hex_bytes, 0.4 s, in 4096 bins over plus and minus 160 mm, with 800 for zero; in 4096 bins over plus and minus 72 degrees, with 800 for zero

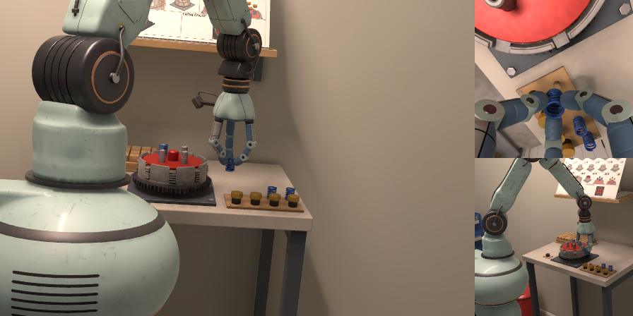R 15 335 1377, 1 100 0, 80 -1 60, 16, tips 0 -15 146, 14 8 146, -15 8 146. Base. Camera 431, 2 24 97, 100 -9 0

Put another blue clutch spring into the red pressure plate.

A9346E5EE7FC800714FEB8008157EC7E47E17EE8267F97EF800800800
